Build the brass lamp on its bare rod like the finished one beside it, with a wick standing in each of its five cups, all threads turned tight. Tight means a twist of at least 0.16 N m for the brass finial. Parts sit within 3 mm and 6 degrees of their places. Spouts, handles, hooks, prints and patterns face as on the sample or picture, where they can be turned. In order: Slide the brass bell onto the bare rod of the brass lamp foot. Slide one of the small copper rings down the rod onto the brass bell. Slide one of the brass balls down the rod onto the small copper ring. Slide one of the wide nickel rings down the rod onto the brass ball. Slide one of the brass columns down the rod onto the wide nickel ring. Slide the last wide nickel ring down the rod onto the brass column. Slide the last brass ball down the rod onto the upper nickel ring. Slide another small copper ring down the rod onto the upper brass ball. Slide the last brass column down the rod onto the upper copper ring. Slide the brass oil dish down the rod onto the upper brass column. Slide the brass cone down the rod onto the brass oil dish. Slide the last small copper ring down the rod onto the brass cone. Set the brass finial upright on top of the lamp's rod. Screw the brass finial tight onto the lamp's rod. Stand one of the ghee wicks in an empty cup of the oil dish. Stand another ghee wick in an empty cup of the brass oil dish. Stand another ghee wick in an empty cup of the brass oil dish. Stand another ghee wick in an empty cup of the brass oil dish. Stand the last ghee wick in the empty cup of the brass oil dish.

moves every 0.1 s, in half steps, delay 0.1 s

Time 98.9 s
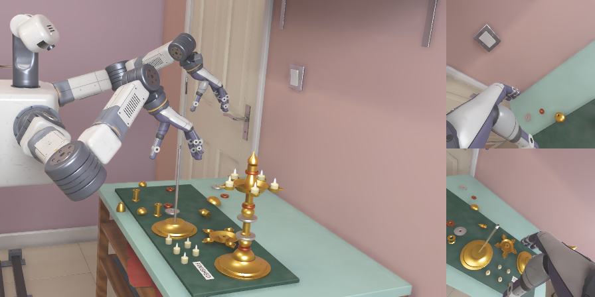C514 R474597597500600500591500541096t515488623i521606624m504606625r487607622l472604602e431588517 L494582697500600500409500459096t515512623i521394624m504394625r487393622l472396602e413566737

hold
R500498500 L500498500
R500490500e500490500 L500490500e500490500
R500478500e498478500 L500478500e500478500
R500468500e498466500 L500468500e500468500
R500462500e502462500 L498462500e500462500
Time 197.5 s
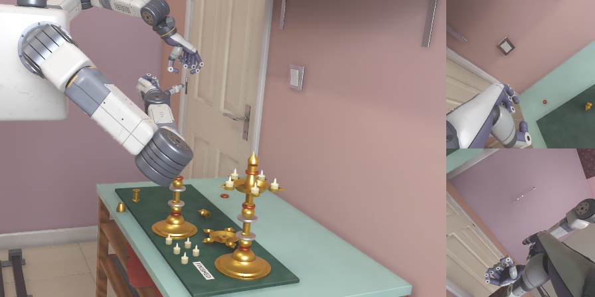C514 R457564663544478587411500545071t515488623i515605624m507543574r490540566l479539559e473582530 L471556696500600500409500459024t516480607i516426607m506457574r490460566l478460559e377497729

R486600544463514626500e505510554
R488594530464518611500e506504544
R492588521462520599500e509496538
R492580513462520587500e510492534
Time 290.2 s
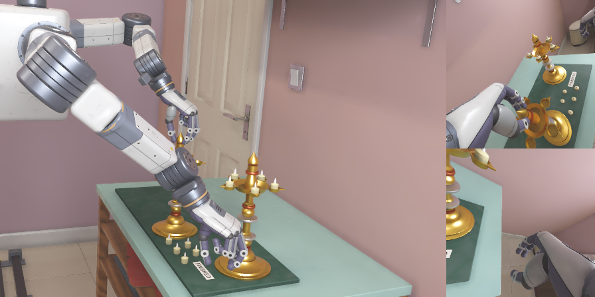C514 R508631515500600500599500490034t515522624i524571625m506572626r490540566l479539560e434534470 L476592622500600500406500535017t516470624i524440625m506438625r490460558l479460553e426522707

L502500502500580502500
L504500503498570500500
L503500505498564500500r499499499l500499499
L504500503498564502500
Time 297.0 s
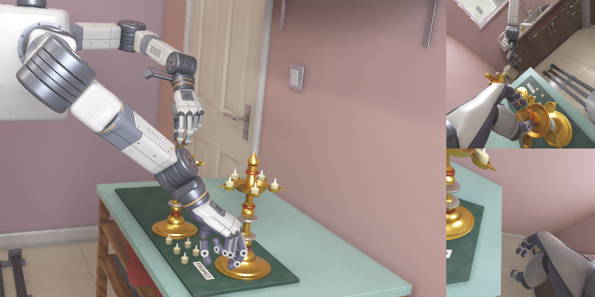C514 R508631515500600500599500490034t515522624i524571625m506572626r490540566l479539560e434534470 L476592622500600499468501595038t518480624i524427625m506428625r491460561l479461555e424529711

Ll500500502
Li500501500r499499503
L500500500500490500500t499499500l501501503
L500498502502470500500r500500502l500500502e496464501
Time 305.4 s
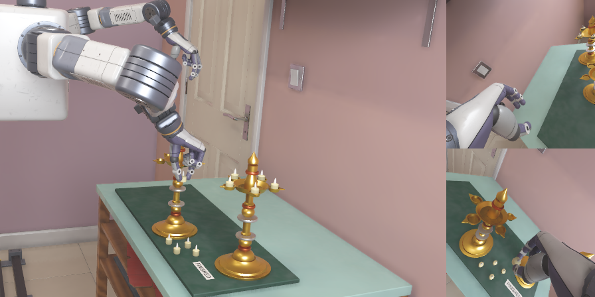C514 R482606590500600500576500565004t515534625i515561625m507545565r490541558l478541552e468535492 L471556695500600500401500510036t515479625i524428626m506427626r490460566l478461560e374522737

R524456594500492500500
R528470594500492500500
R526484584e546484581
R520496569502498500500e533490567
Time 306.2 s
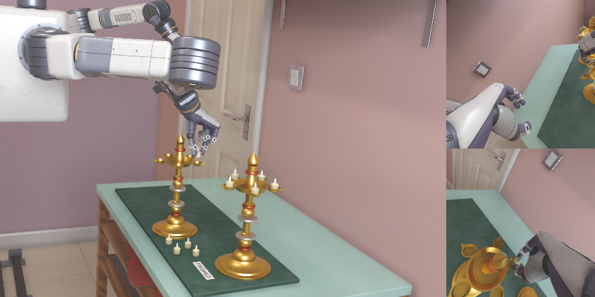C514 R489599619500600500571500570004t515534625i515561625m507545565r490541558l478541552e487530521 L471556696500600500401500510036t515479625i524428626m506427626r490460566l478461560e374522737

hold
L500500500
hold
hold
R501508496500500498500
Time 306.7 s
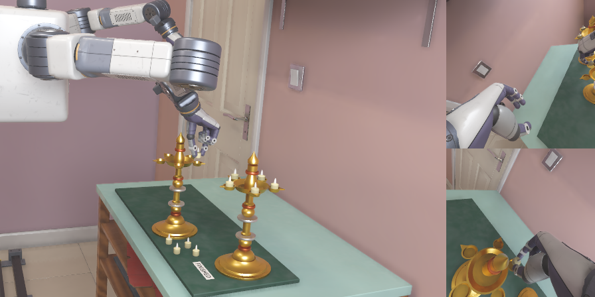C514 R489600620500600500571500570004t515534625i515561625m507545565r490541558l478541552e487530522 L471556696500600500401500510036t515479625i524428626m506427626r490460566l478461560e374522737

R499514494
R499518496500500498500
R500516498
R500512498
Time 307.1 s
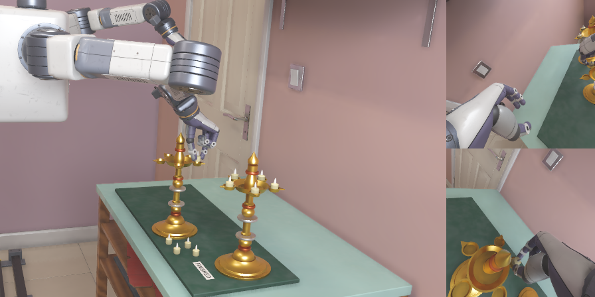C514 R489603619501600501571499570004t515534625i515561625m507545565r490541558l478541552e487532522 L471556695500600500401500510036t515479625i524428626m506427626r490460566l478461560e374522737

R500506498t501506498i501494498r500501499
R500502500t500502500i500498500r500501500
Rt500499500i500501500r500499500
Rt500497500i500503500r500499500
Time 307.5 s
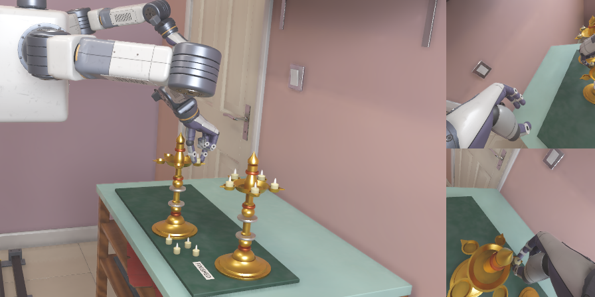C514 R489604619501600501571499570005t515533625i515562626m507545565r490542558l478541552e487533522 L471556695500600500401500510036t515479625i524428626m506427626r490460566l478461560e374522737

Rt500495500i500505500
Rt500494500i500506500m500499503r500500503l501499502
Rt500496500i500503500m500499505r500500504l501498503
Rm499501504l500499505
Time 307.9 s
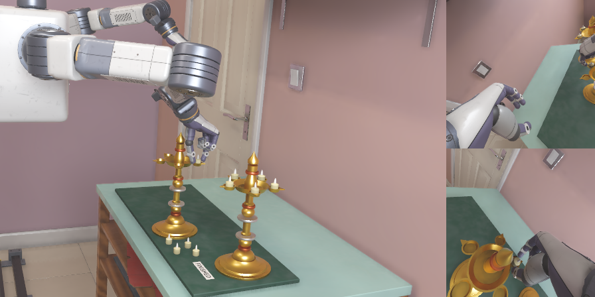C514 R489604619501600501571499570014t515527625i515568626m507544568r490541560l479540554e487533522 L471556695500600500401500510036t515479625i524428626m506427626r490460566l478461560e374522737

Ri500499500m499501504r500500502
Rm500500502r500500502l500500503
Rm500500502r500500502
Rm500500502r500500502l501500502
Rr500500502
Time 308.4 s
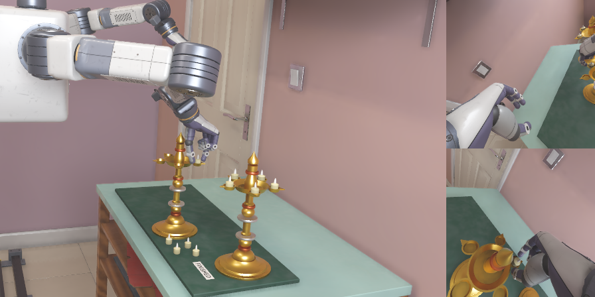C514 R489604619501600501571499570014t515527625i516567626m506544572r490541564l479539559e487533522 L471556695500600500401500510036t515479625i524428626m506427626r490460566l478461560e374522737

R500498500m500500502r500500502
R500488500
R500476498m500499501r500499501
R503472494m500499501
R504478487
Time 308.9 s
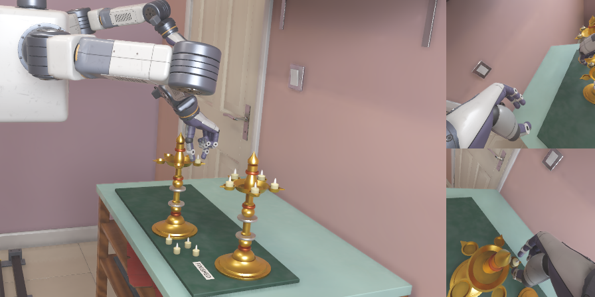C514 R489601619501600501571499570014t515527625i516567626m506544573r490541566l479539560e487532521 L471556696500600500401500510036t515479625i524428626m506427626r490460566l478461560e374522737

R510498469500504500500e488494467
R513520451500510500500e483506460
R510542433500518500500e477522449
R506562422500526502500e471534446
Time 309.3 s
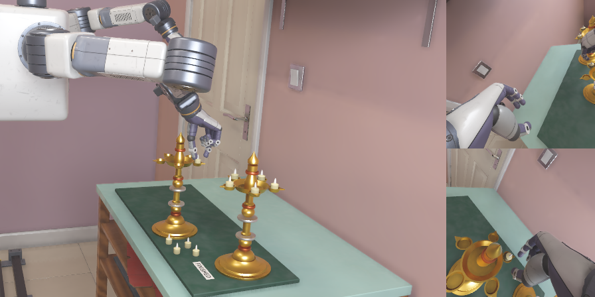C514 R491600613502600501574498568013t515527625i516567626m506543574r490540566l479539560e484531515 L471556696500600500401500510036t515479625i524428626m506427626r490460566l478461560e374521737

R493572426500532502500e475540457
R479578435500534500500
R462584451500534500500
R450588463498532502500
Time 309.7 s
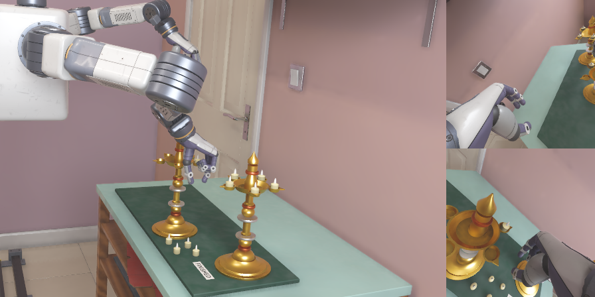C514 R490615597501600501587499550013t515527625i516567626m506543574r490540566l479539560e479539506 L471556695500600500401500510036t515479625i524428626m506427626r490460566l478461560e374522737

R441584475498530500500e507562530
R438580485500526500500
R447572491500518500500
R461562489500510500500
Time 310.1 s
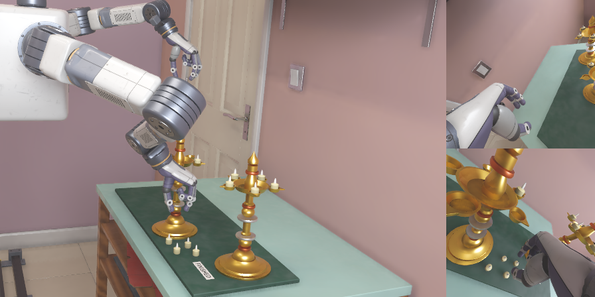C514 R476635591500600500596500528013t515527625i516567626m506543574r490540566l479539560e479556511 L471556696500600500401500510036t515479625i524428626m506427626r490460566l478461560e374522737

R482548489500504500500
R498536489e499510506
R507520495e501500504
R506508499
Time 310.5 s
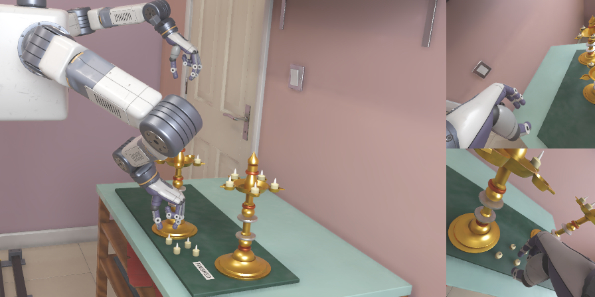C514 R473644589500600501597500525013t515527625i516567626m506543574r490540566l479539560e478560512 L471556695500600500401500510036t515479625i524428626m506427626r490460566l478461560e374522737

hold
hold
hold
R509504494
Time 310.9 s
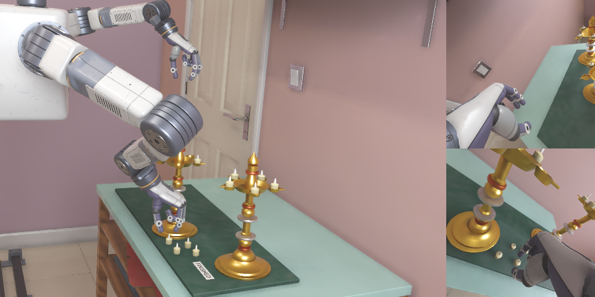C514 R474645589500600500597500525013t515527625i516567626m506543574r490540566l479539560e478560513 L471556695500600500401500510036t515479625i524428626m506427626r490460566l478461560e374522737

R519510487
R529520483
R534526480
R525532484
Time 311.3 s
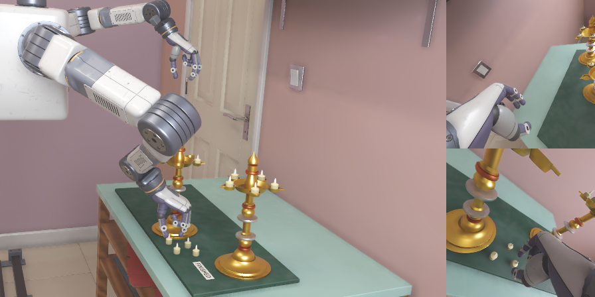C514 R480649585500600500597500525013t515527625i516567626m506543574r490540566l479539560e477559509 L471556695500600500401500510036t515479625i524428626m506427626r490460566l478461560e374522737

R514534492
R504534499
R500528502t500506500i500494500
R500518500
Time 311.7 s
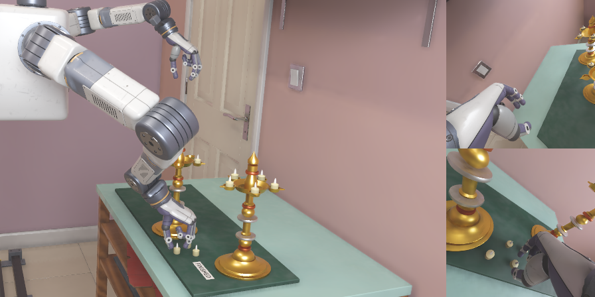C514 R481655584500600500597500525013t515527625i516567626m506543574r490540566l479539560e476561510 L471556695500600500401500510036t515479625i524428626m506427626r490460566l478461560e374522737

R500508500500502500500t500506500i500494500e505502509
Rt500505500i501494500
Rt500503499i500496499
Rt500507497i501492497m500500498r500501498l500500498
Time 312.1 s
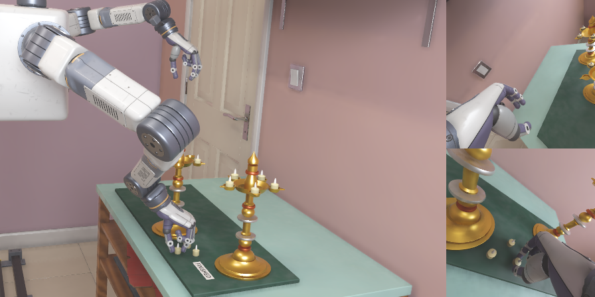C514 R481657584500600500597500524005t515532625i516561626m506543574r490540566l479539560e477562511 L471556695500600500401500510036t515479625i524428626m506427626r490460566l478461560e374522737

Rt501508497i501492497m500500497r500500497
Rt501510498i501491498l501500497
Ri501492498m500500497r500500497
Rt501509498m500500497r500500497l501501498
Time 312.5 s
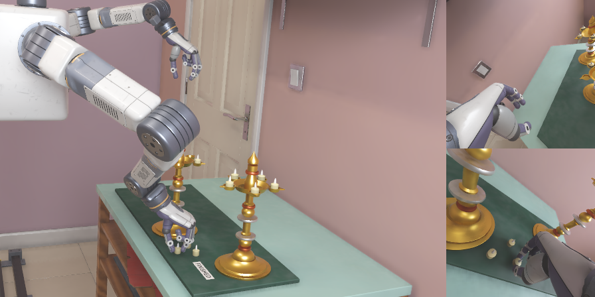C514 R481657584500600500597500524004t515533625i515561626m506543571r490540563l479539557e477562511 L471556695500600500401500510036t515479625i524428626m506427626r490460566l478461560e374522737

Rm500500497l500500498
R500498500m500500497r500500497l500500498
R500488500
R502476500m500500497r500501498l500501498
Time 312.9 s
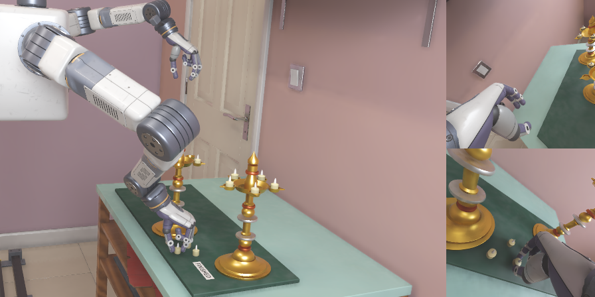C514 R481656584500600500597500524004t515533625i515560626m507544568r490540560l479540554e477562511 L471556696500600500401500510036t515479625i524428626m506427626r490460566l478461560e374522737

R505460505
R510446512
R522432522m500501498r500501499l500501499e514462500
R531420534
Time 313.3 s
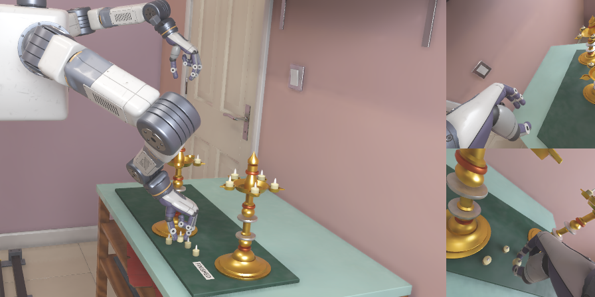C514 R483647586500600500597500524004t515533625i515560626m507544566r490541559l479541553e477558509 L471556695500600500401500510036t515479625i524428626m506427626r490460566l478461560e374522737

R537412541
R537410541
R537410541e520452516
R539408542e520448522
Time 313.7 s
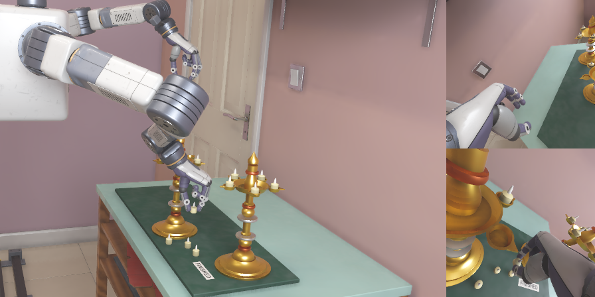C514 R491628594500600500597500524005t515533625i515560626m507545564r490541558l478541552e481550511 L471556696500600500401500510036t515479625i524428626m506427626r490460566l478461560e374522737

R539410542e519450522
R538412539
R539410542
R539408542
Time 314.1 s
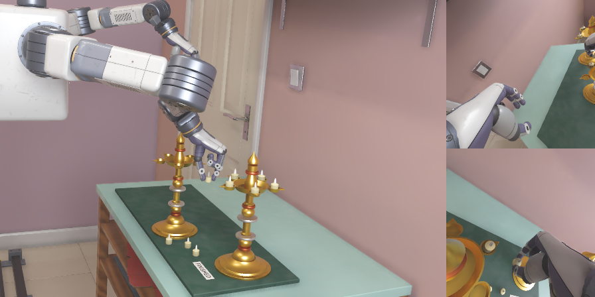C514 R499609603500600500597500524005t515533625i515560626m507545564r490541558l478541552e484539516 L471556696500600500401500510036t515479625i524428626m506427626r490460566l478461560e374522737

R537410541e513454529 Le500500500
R535410543e512452535
R526418547e513458541
R514430549e512468545
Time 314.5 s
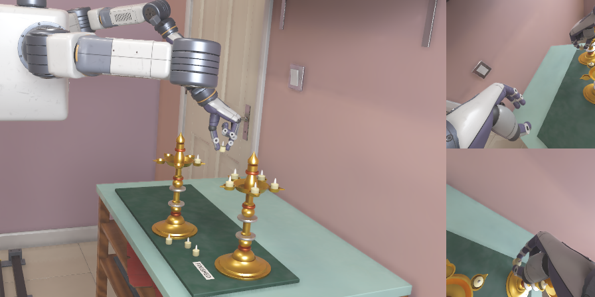C514 R506589612500600500597500524005t515533625i515560626m507545564r490541558l478541552e487530522 L471556695500600500401500510036t515479625i524428626m506427626r490460566l478461560e374522737

R494454546e511474543
R476480542
R456508543
R438532540
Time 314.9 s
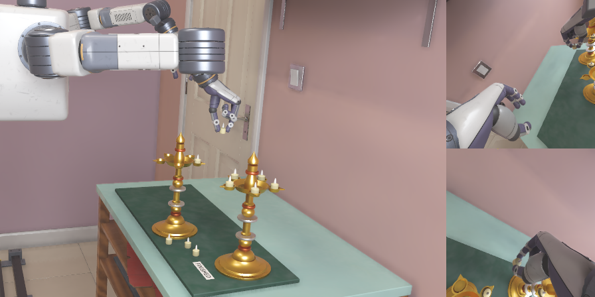C514 R504581622500600500597500524005t515533625i515560626m507545564r490541558l478541552e489524532 L471556696500600500401500510036t515479625i524428626m506427626r490460566l478461560e374522737

R427550536
R426560529
R437558525e507530552
R451550524e505526550
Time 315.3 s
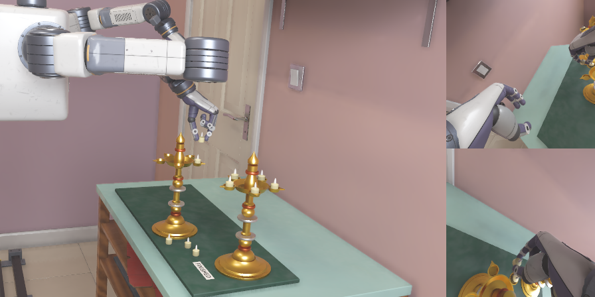C514 R488592629500600500597500524005t515533625i515560626m507545564r490541558l478541552e492529544 L471556696500600500401500510036t515479625i524428626m506427626r490460566l478461560e374522737

R472538521e502518537
R487528518
R498514512
R499508504
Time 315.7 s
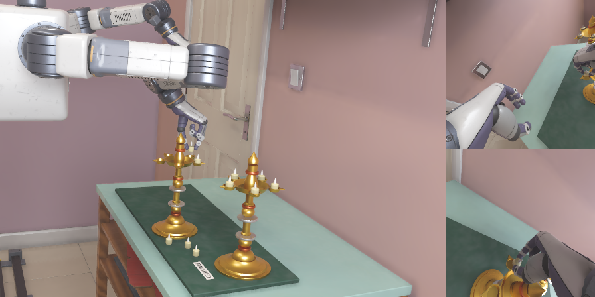C514 R483600634500600500597500524005t515533625i515560626m507545564r490541558l478541552e492534553 L471556696500600500401500510036t515479625i524428626m506427626r490460566l478461560e374522737

R500502500
hold
hold
hold
R500504500499500496500
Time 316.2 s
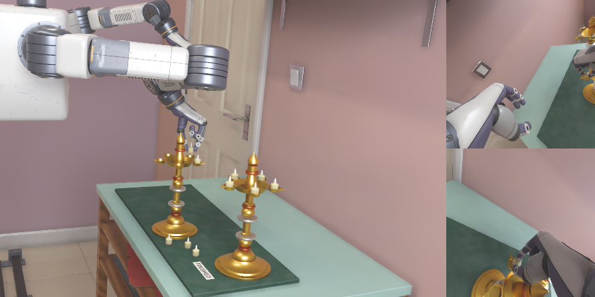C514 R483600634500600500597500524005t515533625i515560626m507545564r490541558l478541552e492535553 L471556695500600500401500510036t515479625i524428626m506427626r490460566l478461560e374522737

R498510502499500492500
R496516501
R496516501501500496500
R498512500501500496500
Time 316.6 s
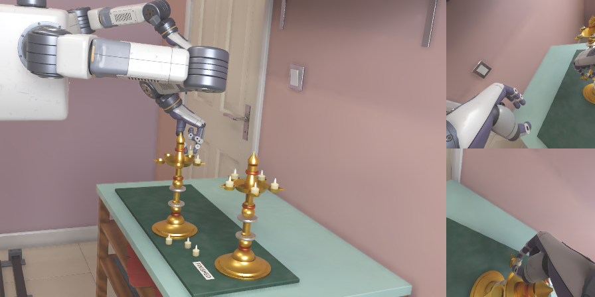C514 R483602634504600500597496524005t515533625i515560626m507545564r490541558l478541552e492536554 L471556696500600500401500510036t515479625i524428626m506427626r490460566l478461560e374522737

R500508500t501507498i501493498r500501499
Rt500502499i500498499r500501500
Rt500499500i500501500r500499500
Rt500497500i500503500r500499500
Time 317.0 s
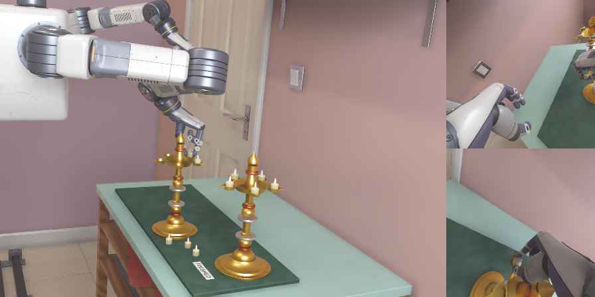C514 R482604634505600500597495524006t515532625i515561626m507545564r490542558l478541552e492537555 L471556695500600500401500510036t515479625i524428626m506427626r490460566l478461560e374522737

Rt500494500i499505500
Rt500492500i499506499m500501503r500500502l500499502
Ri500504499m500499507r499501504l501497503
Rt500494500i500501499m500500505r500499506l501498504
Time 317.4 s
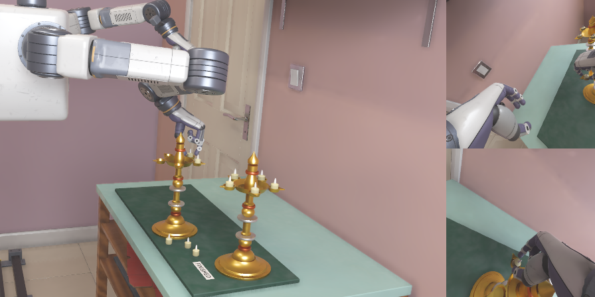C514 R483604634505600500597495524012t515529624i515567625m507545566r490541559l478541553e492537555 L471556695500600500401500510036t515479625i524428626m506427626r490460566l478461560e374522737

Rt500495500i500499500l500500502
Rm500500502r500498503l500500502
Rt500497501r500500502l500500502
Rr500500502
Rt500499501m499500502l500500502
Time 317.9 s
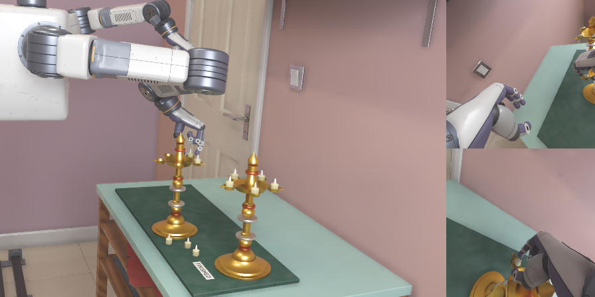C514 R483604634505600500597495524015t515525624i515567625m507544571r490540565l478539557e492537555 L471556695500600500401500510036t515479625i524428626m506427626r490460566l478461560e374522737

R500500498m499500502
R500490500
R500478500m500500502l501500501
R506466499t499501500
R517462495t500502500
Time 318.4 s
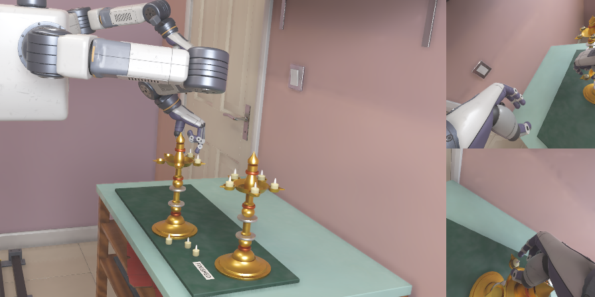C514 R483600634505600500597495524016t515524625i515567625m506544573r490540566l479539559e492535554 L471556696500600500401500510036t515479625i524428626m506427626r490460566l478461560e374522737

R541466489500498500500e500474467
R562474481t500502500e498472453
R579480469500496502500 Le500498500
R582486460500494502500
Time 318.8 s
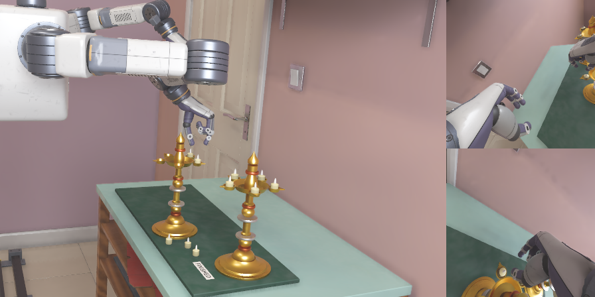C514 R490594632505600500597495525014t515526625i515567625m506544574r490540566l479539560e492531548 L471556696500600500401500510036t515479625i524428626m506427626r490460566l478461560e374522737

R567500453500492502500
R548520448500492502500
R522540443502492502500
R501558439502494502500
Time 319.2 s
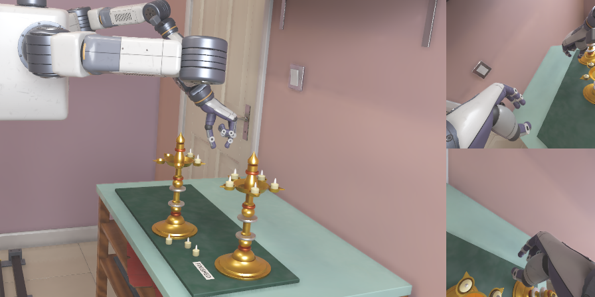C514 R506595621503600500595497531013t515527625i515567625m506544574r490540566l479539560e489531530 L471556695500600500401500510036t515479625i524428626m506427626r490460566l478461560e374522737

R478570439500494502500
R465576443500494502500
R457578446500494502500e481532456
R455578447500494502500
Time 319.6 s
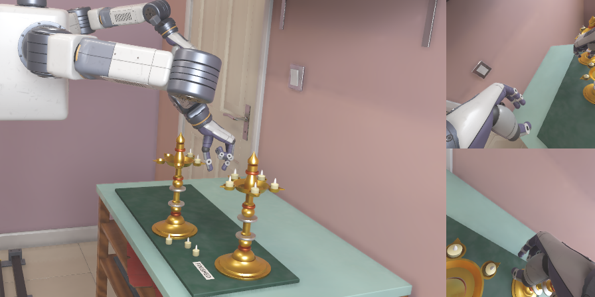C514 R501611608502600500594498535013t515527625i515567625m506544574r490540566l479539560e486539518 L471556695500600500401500510036t515479625i524428626m506427626r490460566l478461560e374522737

R453578447500494502500
R455578447500494502500
R457576448e478532466
R456576450500496500500
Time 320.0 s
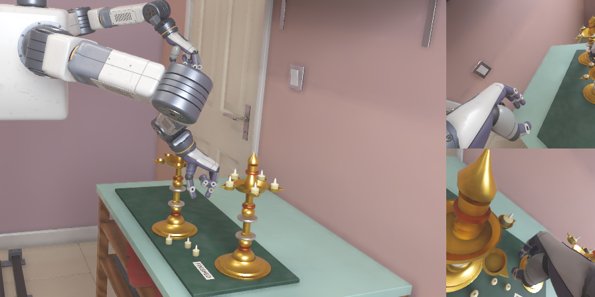C514 R491628596500600500592500539013t515527625i515567625m506544574r490540566l479539560e480547510 L471556696500600500401500510036t515479625i524428626m506427626r490460566l478461560e374522737

R467568456
R478560464500498502500
R494546475
R504532487
